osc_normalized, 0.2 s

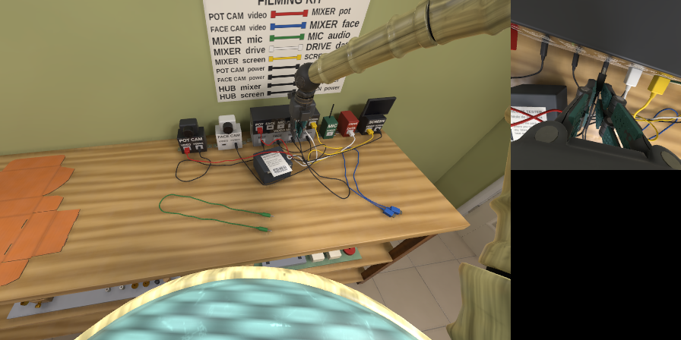R 816 -128 116, 9 1 -100, 21 -98 1, 12. Base. Head 3 48. Camera 129 4 640, 67 3 -75, 5 -100 0

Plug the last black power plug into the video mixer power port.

[0.044, 0.011, 0.001, -0.002, -0.008, -0.002, 1.00, 0.000, 0.000, 0.000, 0.000, 0.000]
